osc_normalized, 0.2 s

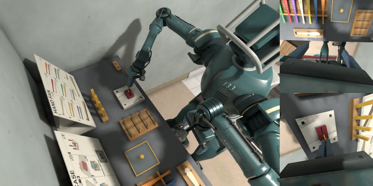R 421 -298 874, 37 6 -93, 91 19 38, 4. L 307 173 1070, 0 0 -100, 0 -100 0, 110. Base. Camera 622 386 1768, -22 -55 -81, -95 32 4

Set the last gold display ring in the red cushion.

[-0.007, 0.142, -0.060, 0.010, -0.023, 0.001, 1.00, 0.000, 0.000, 0.000, 0.000, 0.000, 0.000, -1.00, 0.000, 0.000, 0.000]
